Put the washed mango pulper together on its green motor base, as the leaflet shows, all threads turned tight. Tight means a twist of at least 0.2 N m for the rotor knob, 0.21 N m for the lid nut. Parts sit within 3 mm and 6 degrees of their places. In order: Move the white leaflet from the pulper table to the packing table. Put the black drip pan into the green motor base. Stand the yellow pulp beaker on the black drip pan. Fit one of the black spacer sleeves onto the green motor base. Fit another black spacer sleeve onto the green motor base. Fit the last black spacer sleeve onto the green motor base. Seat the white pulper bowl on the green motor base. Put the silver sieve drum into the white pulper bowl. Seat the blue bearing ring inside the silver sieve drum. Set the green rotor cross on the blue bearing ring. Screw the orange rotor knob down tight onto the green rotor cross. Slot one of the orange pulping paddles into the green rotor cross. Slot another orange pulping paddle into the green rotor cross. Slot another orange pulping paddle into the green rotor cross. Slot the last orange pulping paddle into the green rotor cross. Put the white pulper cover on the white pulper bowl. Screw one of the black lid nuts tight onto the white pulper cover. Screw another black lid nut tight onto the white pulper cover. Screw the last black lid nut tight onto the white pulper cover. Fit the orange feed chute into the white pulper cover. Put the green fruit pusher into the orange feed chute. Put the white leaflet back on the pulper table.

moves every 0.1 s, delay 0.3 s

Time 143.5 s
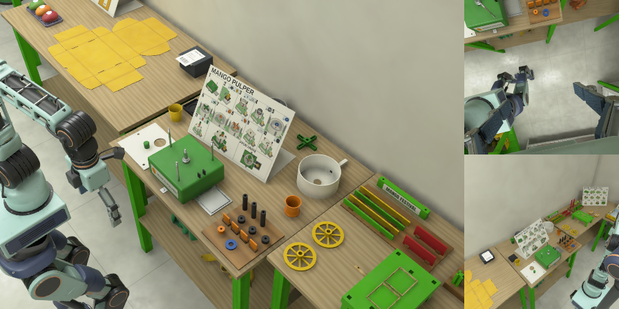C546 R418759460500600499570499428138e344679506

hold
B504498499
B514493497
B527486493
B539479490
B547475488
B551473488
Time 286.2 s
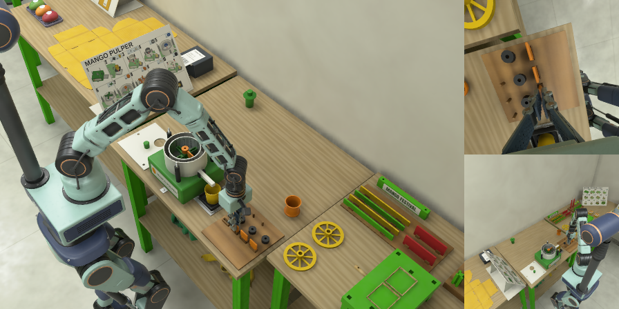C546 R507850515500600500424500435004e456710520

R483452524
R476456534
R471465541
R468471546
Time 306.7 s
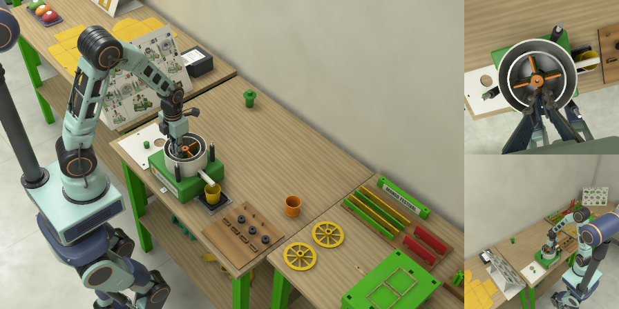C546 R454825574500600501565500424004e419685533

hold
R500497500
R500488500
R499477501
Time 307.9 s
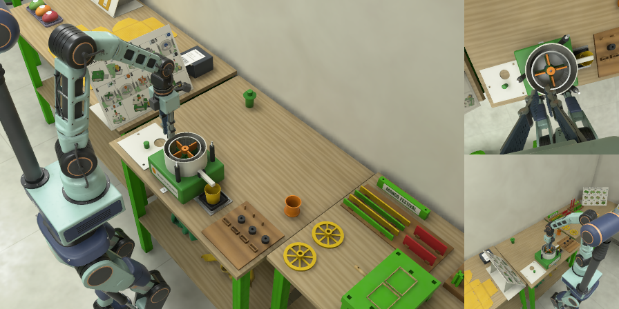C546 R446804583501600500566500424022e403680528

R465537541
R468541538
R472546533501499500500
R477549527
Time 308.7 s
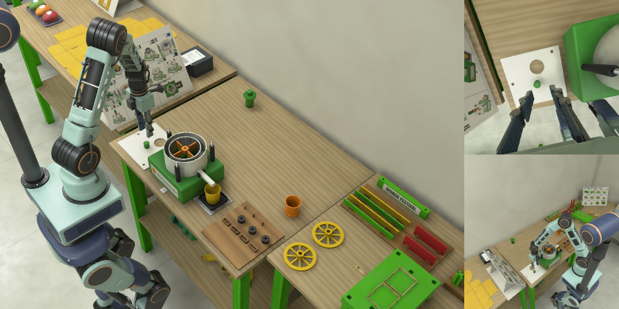C546 R418836615500600499568499427042e416695561

R501509500
hold
hold
hold
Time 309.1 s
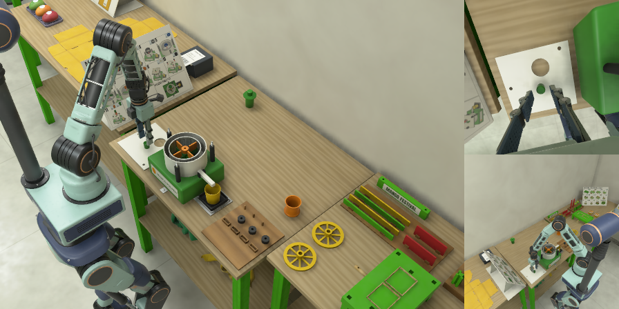C546 R417847617500600499568500427042e417702570

hold
R499508500
R499516501501500501500
R499519501
R500517500
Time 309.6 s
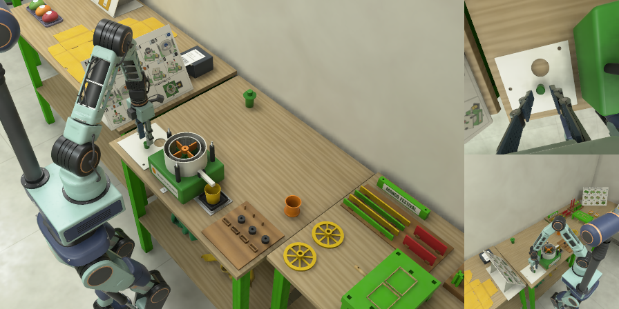C546 R417847617500600500568500427042e417702571

R500511500
Re502503502
hold
R499499500500500500460
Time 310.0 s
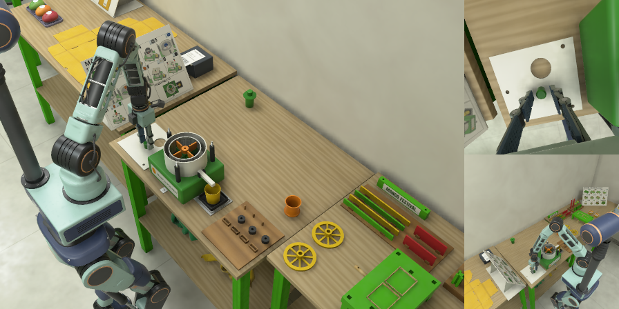C546 R417854617499600501568501427042e419707575

R499500500500500500460
R500500500500500500460
hold
hold
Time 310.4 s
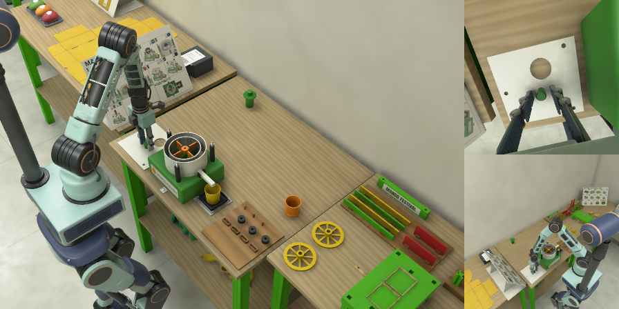C546 R417855617499600501568501427041e419708575

hold
hold
R500500500
hold
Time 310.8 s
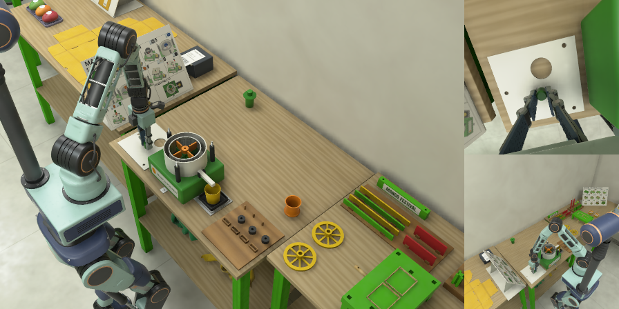C546 R417855617499600501568501427022e419708576

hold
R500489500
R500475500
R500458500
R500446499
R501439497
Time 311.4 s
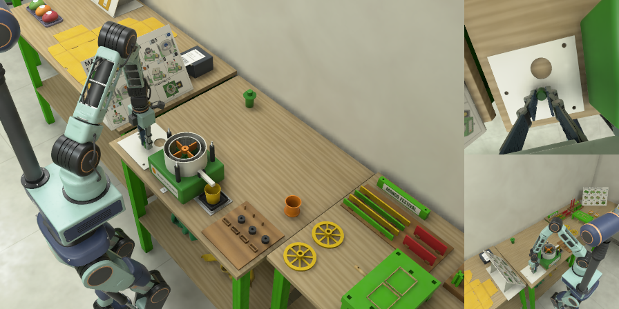C546 R417854617499600501568501427022e419707574

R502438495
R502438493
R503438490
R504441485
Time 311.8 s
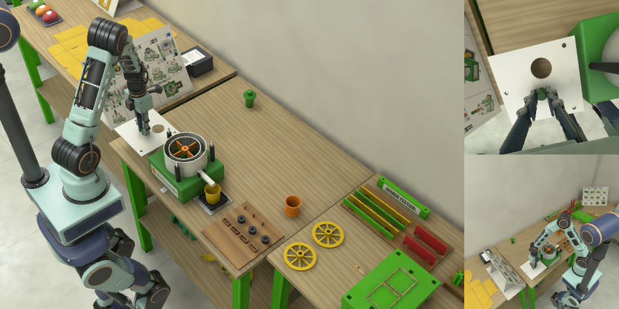C546 R417832616500600501568501427023e415694560

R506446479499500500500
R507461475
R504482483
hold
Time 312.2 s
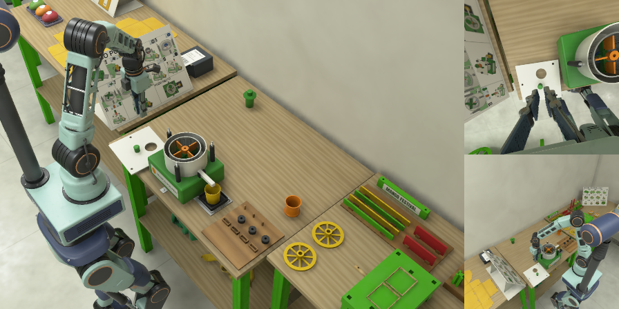C546 R418805612500600501568501427009e406684541

hold
R497509501500500500500
R494520502500499500540
R491536504500498500540
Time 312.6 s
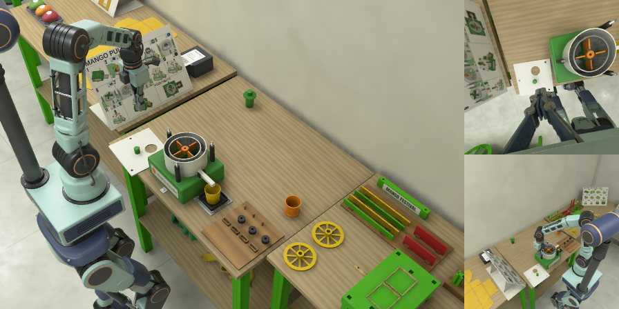C546 R420795605500600501568501427000e398680532

R489548506500498500540
R486556506500498500535
R485557507500498500500
R485557506
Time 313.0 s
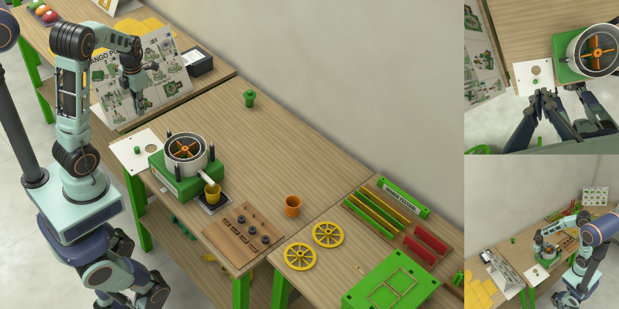C546 R418804606500600501569501428007e402682537

R486554505501498500500
R490546504
R494536503501499499500
R497525501
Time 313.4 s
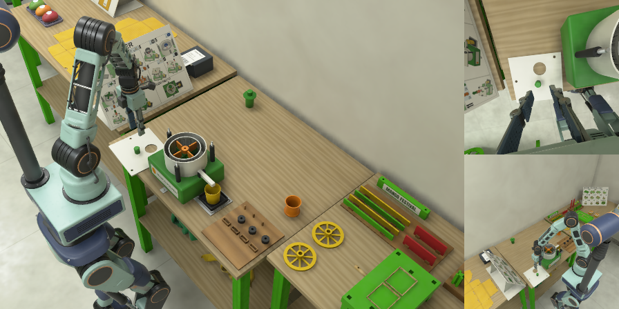C546 R412828609500600500571500429042e411690554

R498516500
R500507500
R500502500500500500500
R500500500
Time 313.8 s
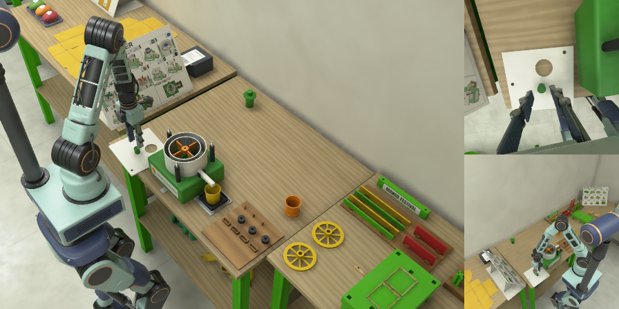C546 R408845610500600500572500431042e412698568

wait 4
R501500500
hold
hold
hold
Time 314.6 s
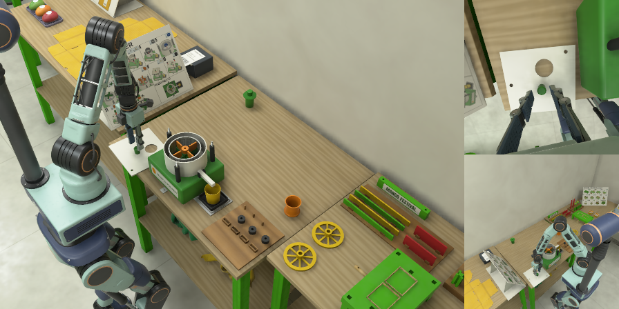C546 R408847610500600500572500431042e412699569

R500508500
R499515499
R499519500
R500517500
R500511500
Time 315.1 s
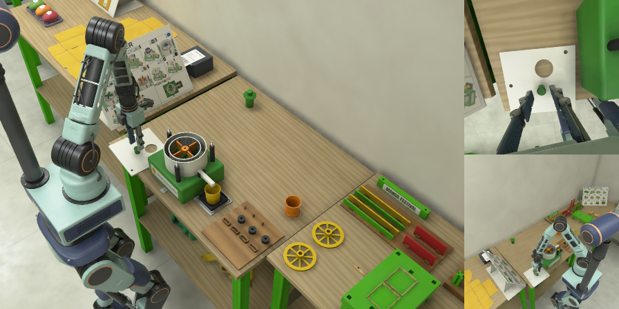C546 R409848610500600500572500431042e413700570

R500503500501500500500
R500500500
R500500500500500500460
R500500500500500500460
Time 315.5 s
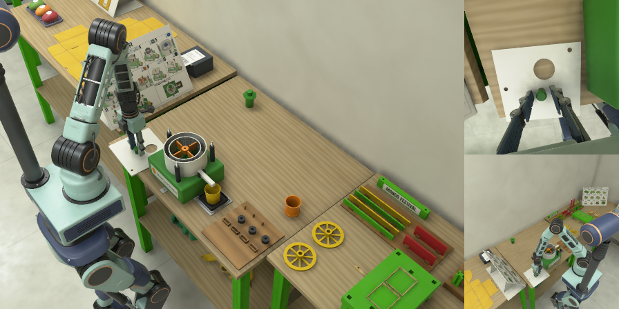C546 R408855610500600500572500431042e412704575

R500500500500500500461
hold
hold
hold
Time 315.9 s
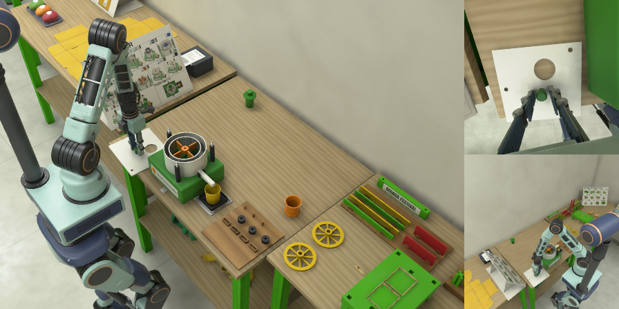C546 R408855610500600501572501431028e412704575

hold
hold
hold
hold
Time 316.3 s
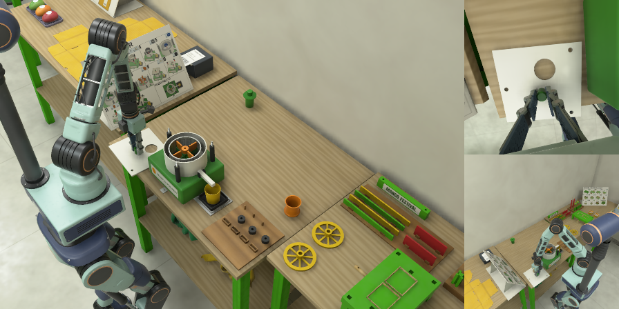C546 R408855610500600501572501431022e412704575

R500489500
R500475500
R500458500
R501446499500500501500
R502438499e499471451
R503437499500499501500e493474452
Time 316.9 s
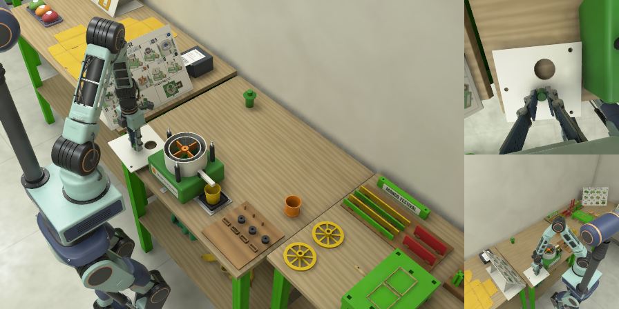C546 R408848610500600501572501431022e412701571

R504437498500499502500e485477455
R505439496500499503500
R510442494500498505500
R515447491501496506500
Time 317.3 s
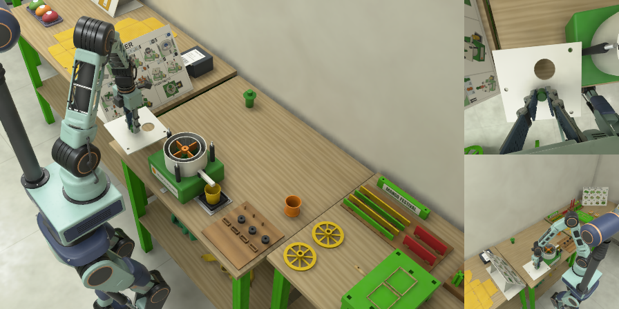C546 R409822609499600501573502432022e410688551

R523460486502494507500
R531472482503493506500
R539484482503492500500
R545493481503492494500
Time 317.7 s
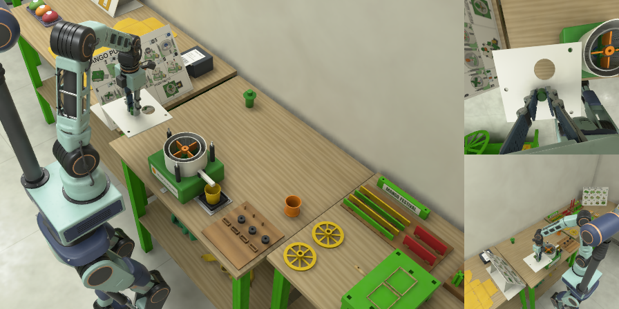C546 R414798605492600502576508435022e402681534

R548500475501497492500
R550505467498502493500
R550510464497505495500
R546515465496506497500
